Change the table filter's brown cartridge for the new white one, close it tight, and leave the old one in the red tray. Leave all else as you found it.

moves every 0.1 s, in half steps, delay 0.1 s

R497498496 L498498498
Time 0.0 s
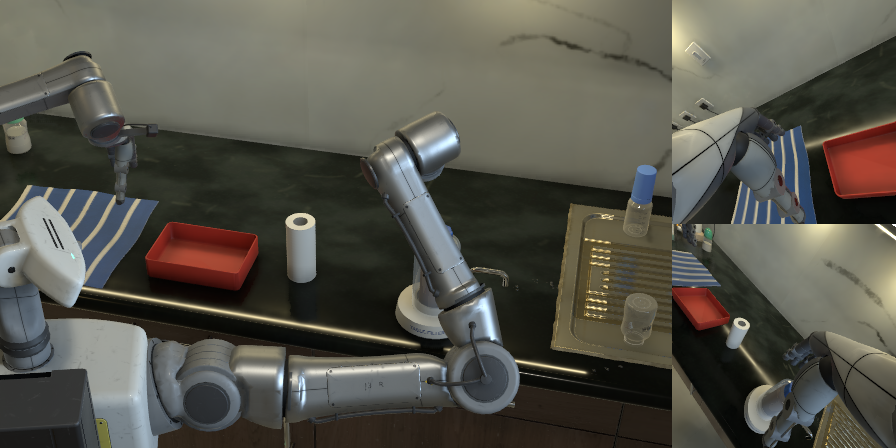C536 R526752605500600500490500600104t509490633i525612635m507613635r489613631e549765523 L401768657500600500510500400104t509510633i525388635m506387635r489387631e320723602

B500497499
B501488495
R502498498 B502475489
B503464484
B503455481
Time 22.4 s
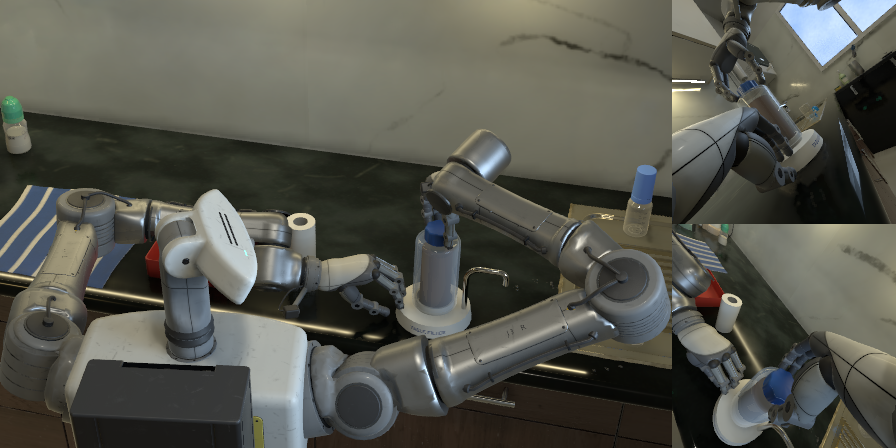C536 R543770620500600499484501599055t513516634i525587636m506587636r489586631e596726521 L523811618565575505425566495016t516466635i525434635m506433635r489433631e388770625

R496498501502608498500
R498496500502608498500e436416568
R498498500502608498500
R498498500500608498500t500501500e412418580
R498498500500608498500t501504500i500496499m500496500r500496500
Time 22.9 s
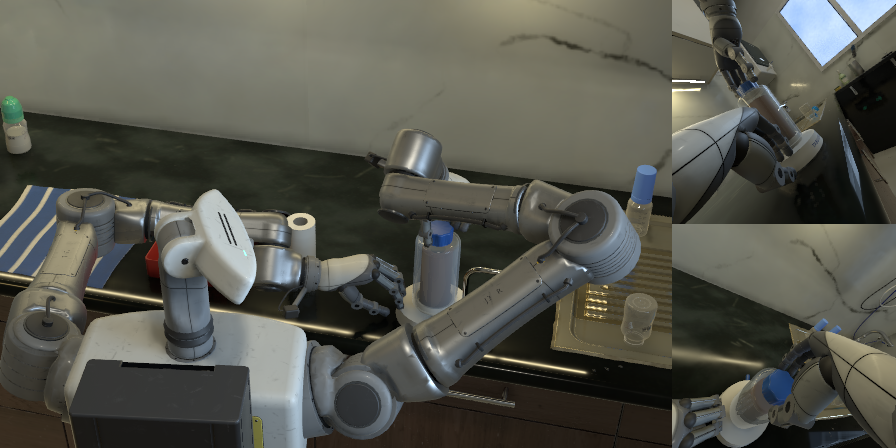C536 R543770620499600501574501568055t513515634i525587636m506586635r489587631e583708534 L523811619565575505425566495016t516466635i525434635m506433635r489433631e388770625

R498498500498608498500t501505500i500494499m500495500r500495500
R498498498498584498500t501505500i500495500r500495500e424462560 Lm500506499
R498498498500544498500t501504500i500496500m500495500r500495500
R500498498500518498500t501504500i500496500m500496500r500495500
R502498498498508498500i499500500m500496500r500495500 Lm500507499
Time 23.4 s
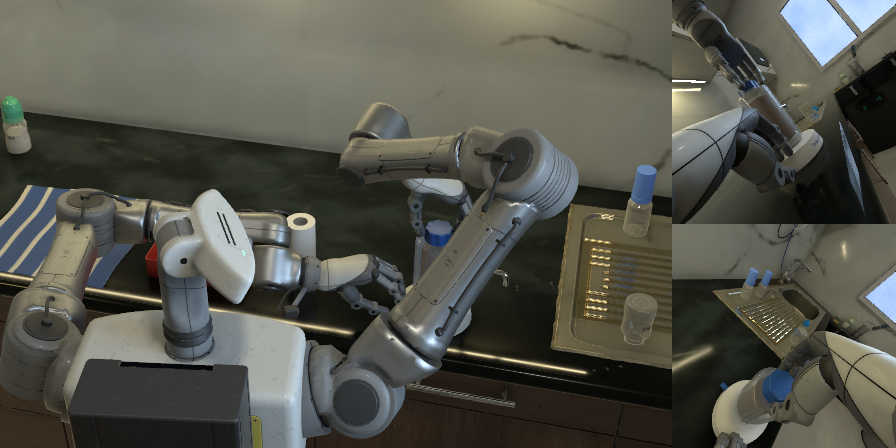C536 R543770621499600501600501496045t514521634i525581635m506581635r489581632e565696549 L523811619566575505425566495017t516466635i525434635m506433635r489433631e388771625

R500498498498508498500t500501500i500499500m501500500r500496500
R498498498500508500500t501520496i499490498m500496499
R498498498500476500500t504537488i499479495m500491497e521512492
R500498500500428500500t505546481i498473492m499486495
R502496500500398500500t505543482 Lm500507498
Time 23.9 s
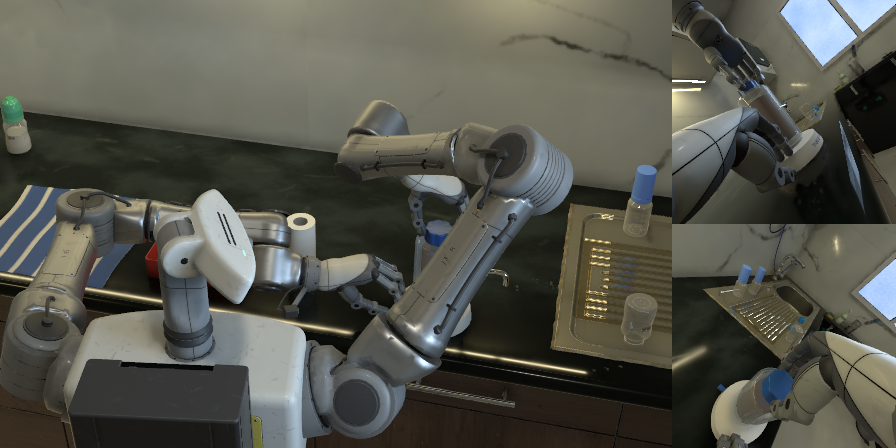C536 R543770620500600500600500497040t514524634i525580635m506579635r489576631e564696549 L523811619565575505425566495017t516466635i525434635m507433636r489433631e388771625

R502496500502388502500t505545481i497471491m500484495r500497500e596566426
R502496500500386502500t505544481 Lm500507498
R500496500500386502500t505544481
R498494500502386500500t505544481
R498494500502386502500t505544481
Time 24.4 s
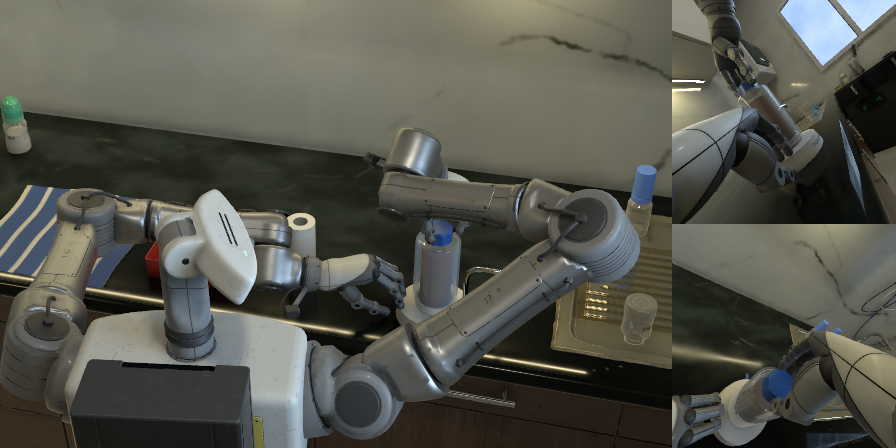C536 R543770620500600499557501582038t514525634i526579635m506579635r489573631e587712531 L523811619565575505425566495016t516466635i525434635m507433635r489433631e388771625

R498494498500388502500t505544481
R498494498500390502500t505544481
R498494498500392502500t505544481
R498496498500396502500t505544481
R498496498500396500500t505544481e483470536 Lm499506499
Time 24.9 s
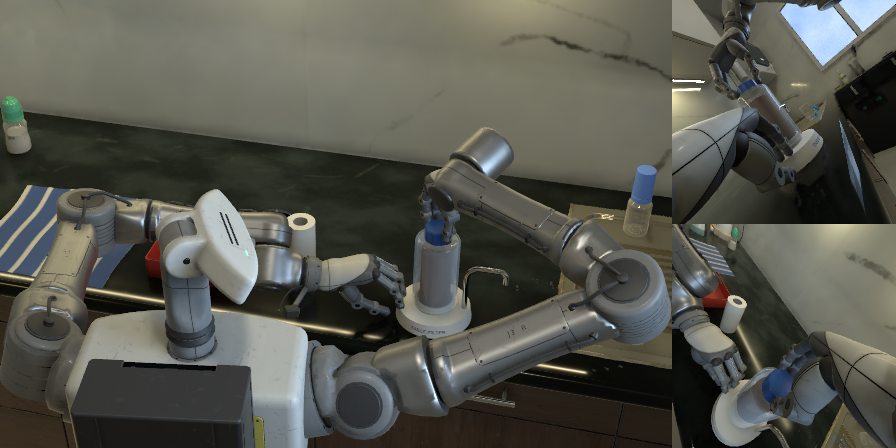C536 R543769620500600500459501591038t514525634i526580635m506579635r489573631e596726521 L523811619565575505425566495016t516466635i525434635m507434635r489433631e388771625

R500496498500394498500t505544482
R498496500498406500500t505543482
R496492501498444502500t505543482
R498494498t505544481
Rt505544482
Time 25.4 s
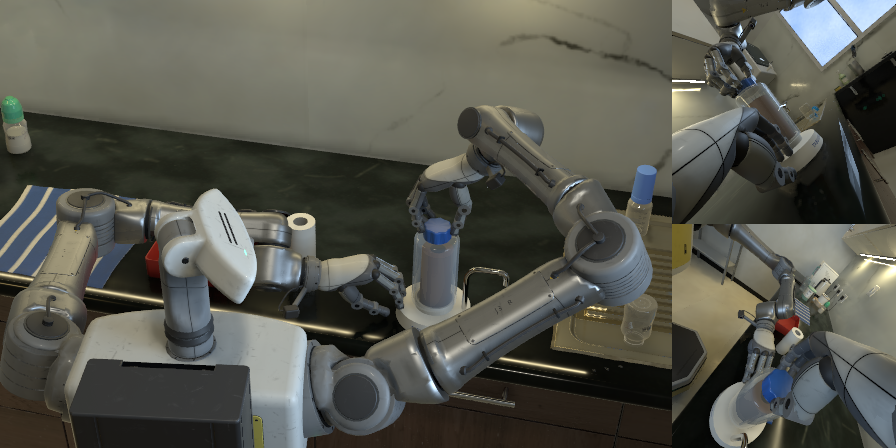C536 R543768621500600501406499533038t514525634i527580635m506579635r489573631e590718531 L523811618565575505425566495016t516466635i525434635m506433635r489433631e388771625

Rt505544482
Rt505543482
Rt505543482
R500494498t505543482
R500484498t505544482
R498468498t505544482
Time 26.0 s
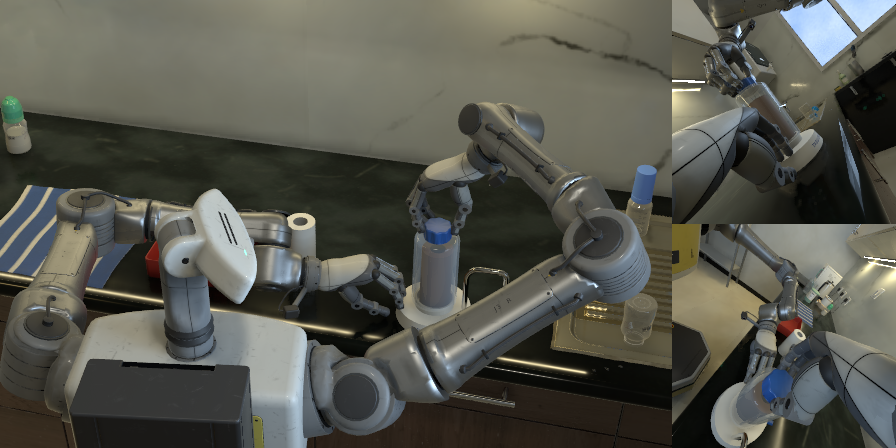C536 R543768621500600500405500532038t514525634i527580635m506579635r489573631e590718532 L523811618565575505425566495016t516466635i525434635m506433635r489433631e388770625

R498446498t505543482
R498424498t505543482 L498508500t500502500i500498500m500504499r500498500
R498408498t505543482 L492500500t499505500i500494500m500500499r500494500
R498402498t505543482 L484484499t499509499i500491500m500495499r500491500
R499398496t505543482 L469456498t498511500i500489500m500490499r500489500
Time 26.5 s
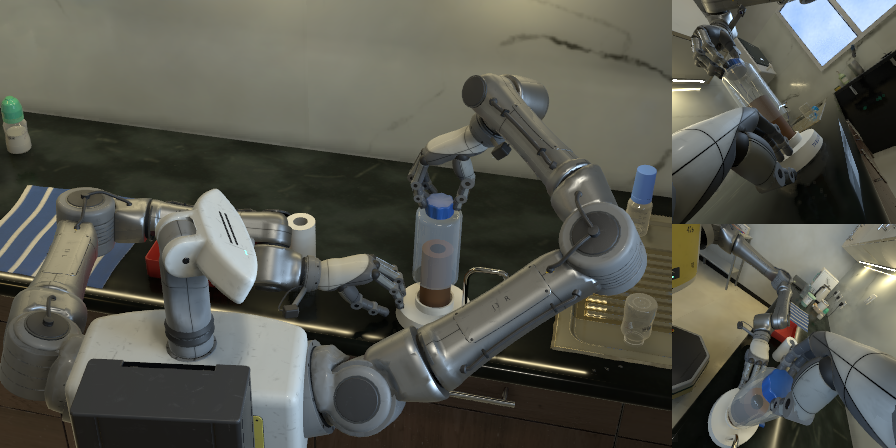C536 R543752621500600501405500532038t514525634i527580635m506579635r489573631e588714532 L522811618565576505424565495020t516467635i525432635m506432636r489431631e387770625

R511406492t505544482 L460432494t498511499i500489500m500485500r500489500
R544436483t505543482 L462426493498498502500t498511500i500489500m500485501r500489500
R577468477t505543482 L475434495498494509500t498511500i500489500m500487501r500489500
R594490471t505543482i496470491 L489448498493486518500t498511500i500489500m500488500r500489500
R598498471t505543482 L497460496490480522500m500492500
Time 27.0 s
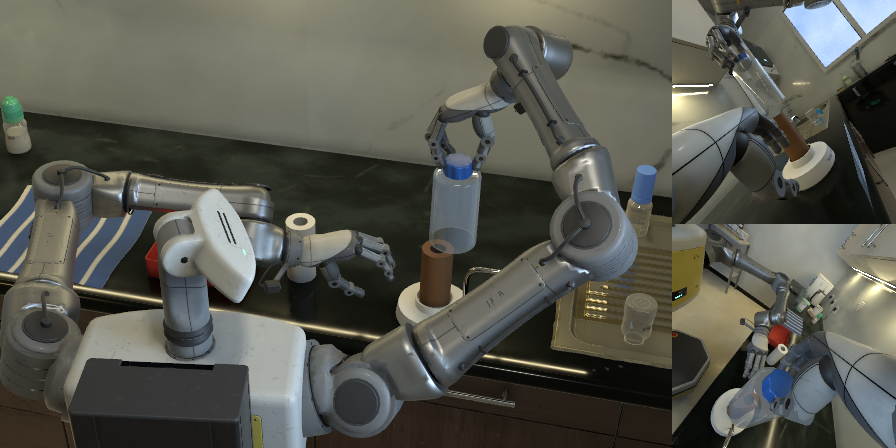C536 R552733618500600500405499532038t514525634i527580635m506579635r489573631e586711532 L514796618563578506423563492053t513484634i525415635m506415635r489414631e380754624

R596500471t505543482 L499464496490478524500
R590498472t505543482 L499464496490476524500
R583498474t505544481 L500464498491476526500
R571500478t505543481 L504464497489476527500
R550500484t505543482 L506464497491476526500
